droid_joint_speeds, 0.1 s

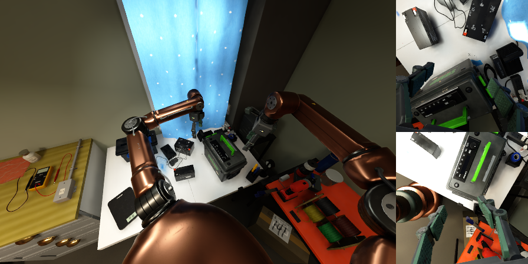R joints 121 17 -96 54 -46 80 -56, 531 209 477, -2 18 -98, 92 38 5, 69. L joints 25 86 -11 105 95 -99 -37, 480 545 323, 0 -9 -100, 88 48 -4, 113. Torso joints 450. Camera 61 61 1011, 44 51 -74, 75 -66 0

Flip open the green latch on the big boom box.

[-0.04, -0.28, -0.24, -0.27, 0.16, -0.30, 0.63, 0.56, 0.52, -0.38, -0.34, -0.53, -0.25, -0.20, -0.87, 0.21, -0.001]
